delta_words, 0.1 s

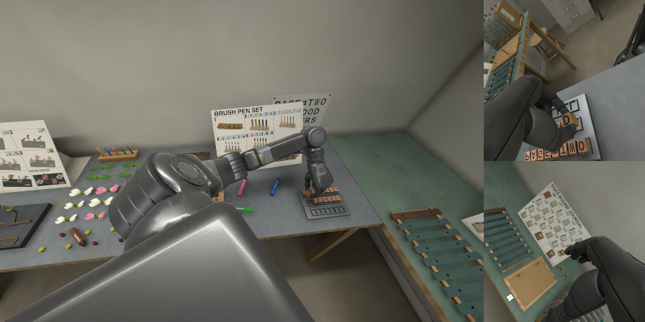R 604 191 -172, 0 100 0, 84 0 55, 96, tips 15 -12 123, 21 106 124, 4 106 125, -13 107 122, -28 104 102. L 264 581 351, 1 100 0, -34 1 94, 6, tips 15 -32 124, 16 -60 125, 7 -45 62, -11 -43 56, -22 -42 51. Base. Head 57 48. Camera 671, 0 75 66, 100 0 0

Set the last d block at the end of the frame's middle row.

R right 1 tipaway 0 L right 20 down 23 near 8 cw 11 close 6t504469486i506529486m500500500r500500500l500500500 B500500500
